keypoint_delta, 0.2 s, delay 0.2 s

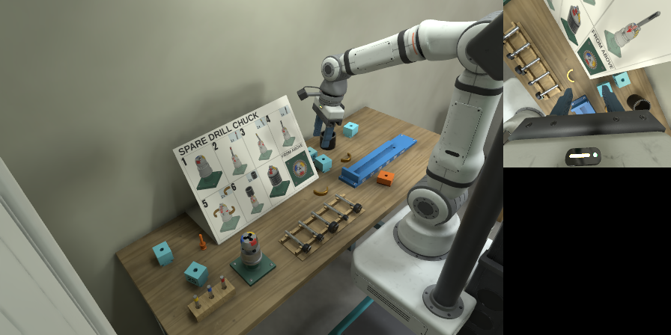R 160 617 915, -18 98 -4, -24 0 97, 56. Base. Camera 1690, -6 61 79, 100 9 0

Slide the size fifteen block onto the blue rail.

R496562604519500495479500479
